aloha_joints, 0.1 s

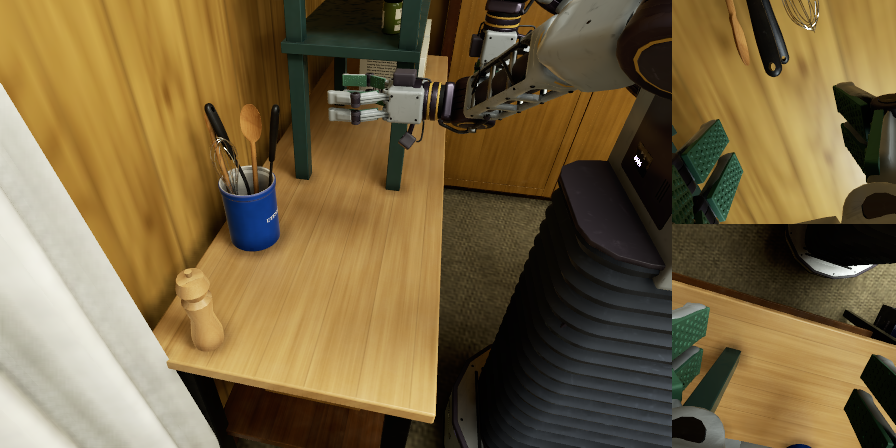R joints 119 62 -93 129 -65 98 -111, 384 -194 1144, 0 0 -100, 0 100 0, 112. L joints 135 16 -130 116 -154 72 -57, 654 -3 1209, 100 -6 -6, 6 100 5, 85. Torso joints 337. Camera 510 714 1514, 16 -75 -64, -98 -21 0
[2.352, 0.274, -2.263, 2.031, -2.685, 1.257, -0.994, 0.76, 2.084, 1.074, -1.630, 2.254, -1.133, 1.716, -1.934, 1.00, 0.337]

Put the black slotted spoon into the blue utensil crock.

[2.370, 0.282, -2.252, 2.054, -2.666, 1.271, -1.002, 0.76, 2.083, 1.073, -1.631, 2.253, -1.134, 1.716, -1.935, 1.00, 0.337]
